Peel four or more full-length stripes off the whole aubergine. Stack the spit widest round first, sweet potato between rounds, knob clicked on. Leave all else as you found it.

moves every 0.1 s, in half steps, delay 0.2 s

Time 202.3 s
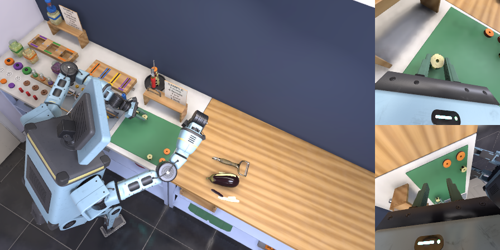C561 R513860432463593505446482418044e493831368 L456887479576564489486500401032e346828515

L489412545500494500500e467442496
Re500494500 L488414562500492500500e461448494
L487420571500492500500e459460493
L487430571500492500500e463476495
L489420571500492500500e467480495
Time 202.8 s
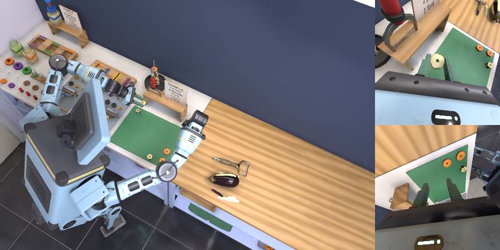C561 R512860432463593504446482418044e493832368 L453864492576564494492500400032e337814513

L487422571500492500500e472482494
L486428572500492500500e480488496
L489426576500492500500e491488496
L496434581500492500500e499490497
L505440585500492500500
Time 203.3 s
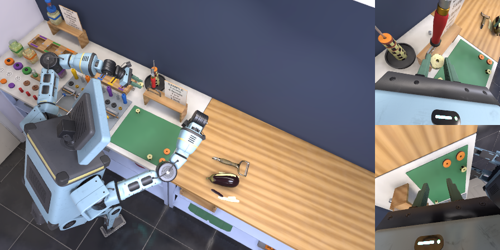C561 R512860432463593505446483418044e493831368 L450842512577564499499500400032e331810512

L518454589500492500500
L532474592500494500500
L545494592500496500500
L552510586500496500500
L554516578
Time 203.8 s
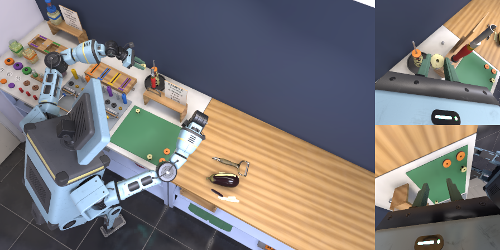C561 R512860432463593505446483418044e493831368 L457832536576564503505499400032e342810512

L548516566503498499500
L534514547
L520510528
L510504513
hold
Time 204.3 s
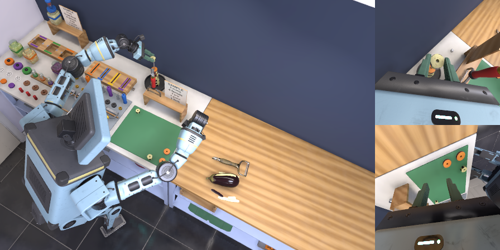C561 R513860433463593505446483418044e493831368 L468836551577564504506499400032e361814509

hold
hold
L499506502
L497514501
L497520501
L500522500
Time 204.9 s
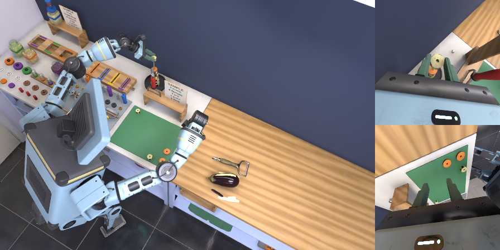C561 R513860432463593505446483418044e493831368 L469837552577564504506500400032e361815510

L500528500
L499538502
L499558502
L499574502e493524506
L499576502
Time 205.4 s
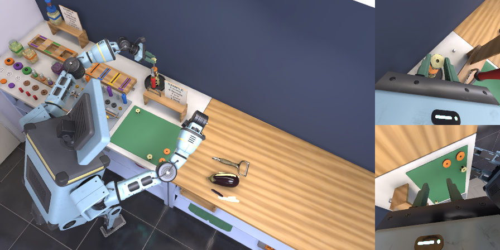C561 R512860432463593505446483418044e493831368 L469842552577563505506500400032e359819511

L499568502
L499556502
L499548502
L499540502
L499534502
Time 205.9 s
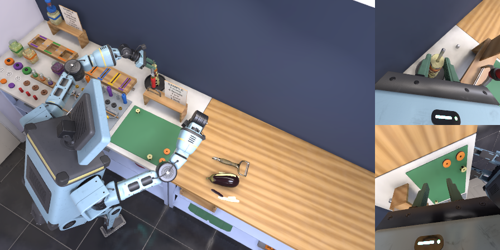C561 R512860432463593505446483418044e493832368 L469857552577563504506500400032e358824512

L499528502
L499530502
hold
hold
L499516502
L498504499498500506510
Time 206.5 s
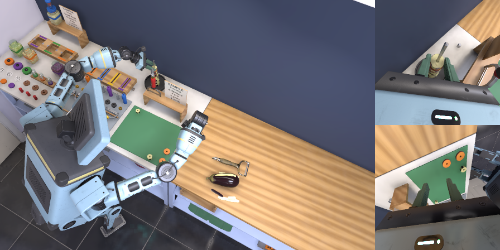C561 R512860432463593505446483418044e493832368 L469859552578562505506500400032e358825512

L498500499
hold
hold
L500498500
L491494501
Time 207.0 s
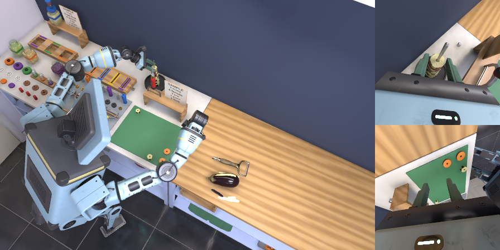C561 R512860432463593505446483418044e493832368 L468859552577564504506499400042e358824512

L479484498
L460474487
L445470470500500500508
L445482441
Re500498500 L450502413e417474501
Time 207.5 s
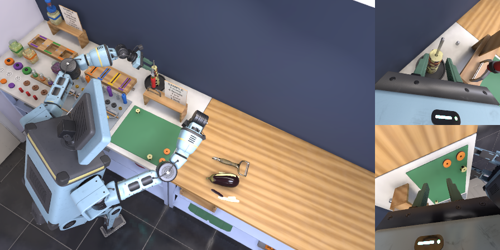C561 R513860433463593505446483418044e493832368 L460853549577564505506500400043e348821514

L455512402500502500500
L458514401500504500500
L466518398499508502500
L475518396499512502500
L490520393499514502500e484494497
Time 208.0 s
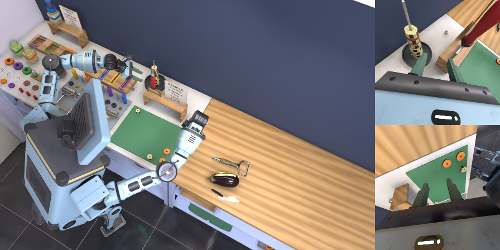C561 R512860432463593505446483418044e493831368 L448856524577564503504500400050e328816514

L503524392498514499500e503492499
L519528395498516499500e528492501
L532530401500516500500
L543530405500516500500
L550532408499514502500
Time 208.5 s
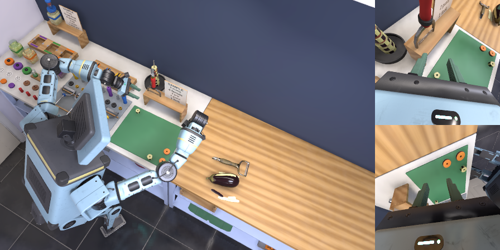C561 R512860432463593505446483418044e493831368 L450863492577564491489500401050e332815514

L553532412500514500500e582500496
L555532413500516500500
L555532413500516500500
L555532413500514500500e588520483
L555532413500514500500e585520480
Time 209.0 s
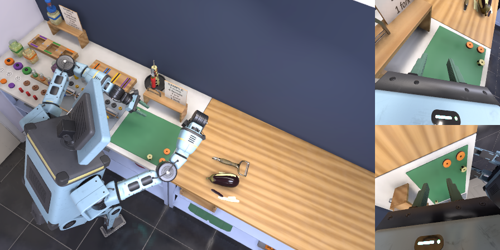C561 R513860432463593505446483418044e493831368 L463871470574564481476499403050e354817512

L553532412500514500500e585524474
L553532412500514500500e583524468
L555530413501514498500e581524463
L555534413500514500500e579524458
L554532415500514500500e577526453
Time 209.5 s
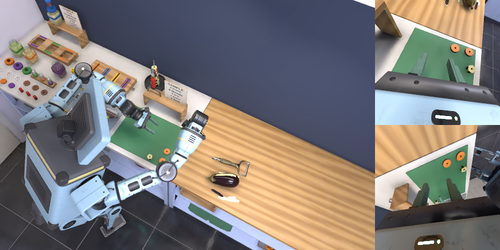C561 R512860433463593505446483418044e493831368 L478880445571564472463500407050e378823503

L549526421501514498500e566520452
L541526431500512500500e557518455
L530518452500508500500e538512466
L519512471e522506479
L509502489
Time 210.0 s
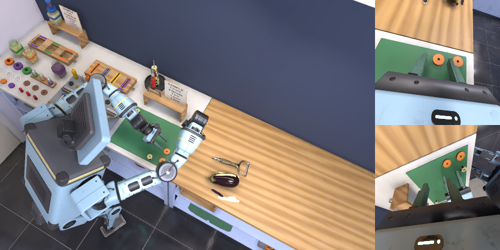C561 R513860432463593505446482418044e493832368 L489888425567565464453500412050e395828491

L502502496
hold
hold
hold
L503510499500502500500
L506522496
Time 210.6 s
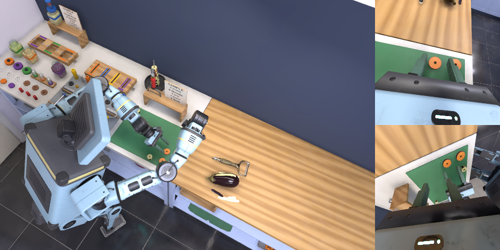C561 R513860432463593505446483418044e493831368 L490888423567564464453500412050e396828489

L509534493
L511538494
L507536494
L503526499
hold
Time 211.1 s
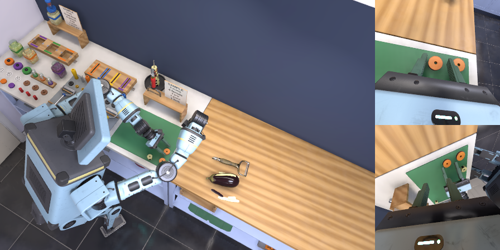C561 R513860432463593505446483418044e493831368 L493895422567564463452500412050e398835487

L500504500
L500500500e503496497
L500500500500500500495e503496497
Le500498500
L500500500500500500495
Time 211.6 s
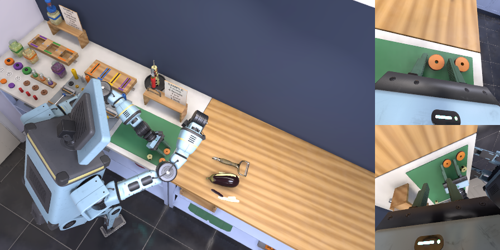C561 R513860432463593505446483418044e493831368 L493898422567564463452500412050e398835487

L500500500
L500500500500500500495
hold
hold
L500500500500500500495
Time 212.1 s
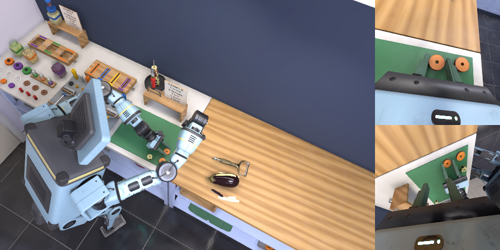C561 R513860432463593505446483418044e493831368 L493898422567564463452500412038e398836487

L500500500500500500495
L500500500500500500504
L500494500
L500482500
L498462506500498500500
L491440516e485452515
L480430537498496499500e468442530
